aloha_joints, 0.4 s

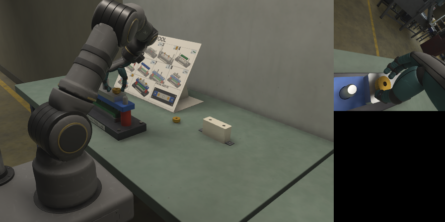R joints -5 34 36 82 18 77 -105, 371 299 149, 1 1 -100, -72 69 0, 34, tips 13 16 104, 20 63 105, 5 62 105. Torso joints 545. Base. Camera -139 -573 500, 60 70 -40, 77 -64 2
[-0.088, 0.587, 0.626, 1.428, 0.317, 1.337, -1.829, 0.42, 0.013, 0.016, 0.104, 0.020, 0.063, 0.105, 0.005, 0.062, 0.105, 0.545, 0.000, 0.000, 0.000]

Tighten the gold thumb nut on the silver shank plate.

[-0.269, 0.846, 0.668, 1.039, 0.033, 1.783, -2.190, 0.41, 0.013, 0.016, 0.104, 0.020, 0.063, 0.105, 0.005, 0.062, 0.105, 0.545, 0.000, 0.000, 0.000]
